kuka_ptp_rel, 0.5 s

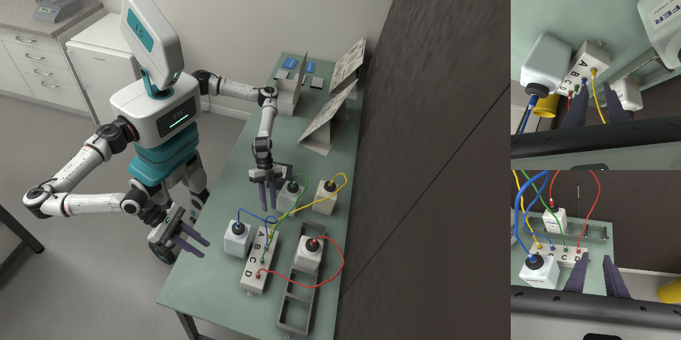R joints 88 79 -78 115 -105 50 -157, 573 -326 305, 76 24 -61, 30 -95 0, 30. L joints 85 29 -89 91 -111 55 -138, 609 15 179, 47 -39 -79, 48 87 -14, 30. Torso joints 386. Base. Camera 937 -607 1217, -36 54 -76, 80 60 5

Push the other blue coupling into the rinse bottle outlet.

L: PTP_REL {A1 -1.28, A2 -8.59, A3 -3.14, A4 -10.77, A5 -0.57, A6 -0.89, A7 -8.99}
